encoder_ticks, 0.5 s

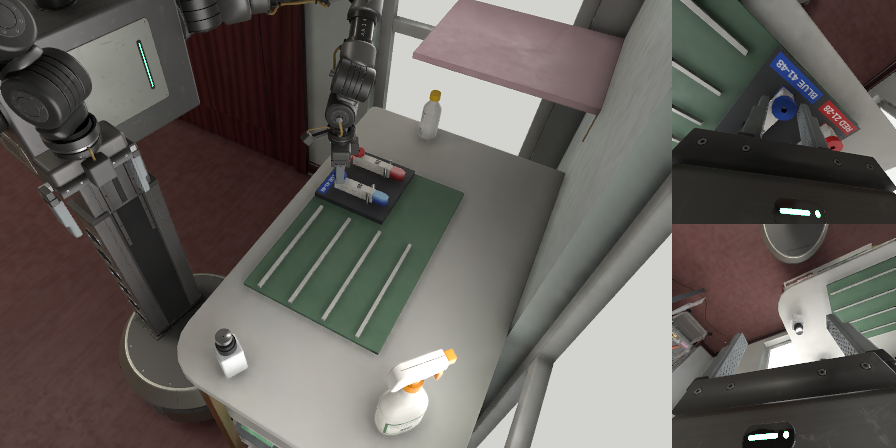R joints 133 28 -94 138 -70 37 -154, 340 -161 404, 0 0 -100, 0 100 0, 110. L joints 98 58 -134 124 -55 -16 -173, 365 391 76, 0 0 -100, -62 78 0, 40. Torso joints 904. Base. Camera 908 -327 952, -39 51 -77, 78 63 2
3559,2362,977,3620,1251,2465,293,110,3165,2709,519,3459,1418,1863,85,40,904,0,0,2048

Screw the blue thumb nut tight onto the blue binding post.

3563,2364,978,3617,1249,2471,289,110,3098,2737,635,3460,1343,1860,662,40,901,0,0,2048
